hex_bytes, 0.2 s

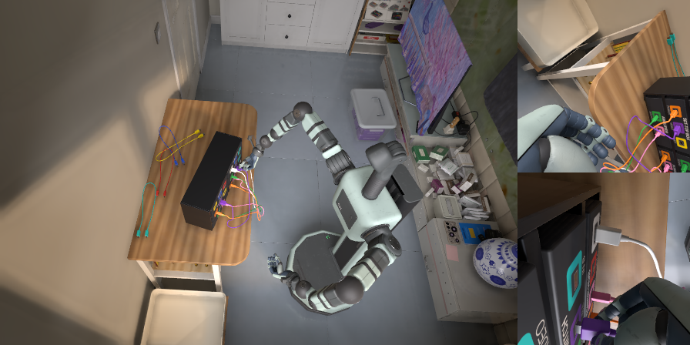R -20 1545 1044, -85 9 -53, 18 97 -13, 0, tips 5 35 102, 13 52 106, 6 38 53, -9 36 47. L 143 1471 523, -33 -8 94, 49 -87 10, 24, tips 12 -21 104, 18 -58 106, 3 -57 105, -10 -58 102. Base. Camera 1658, 5 83 55, 100 -5 0

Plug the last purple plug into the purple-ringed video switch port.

81A7E281C800800800FE47FC7F48158008008008008007F2800800800800800800800800800B53800800800800800800800800800800800800800800800
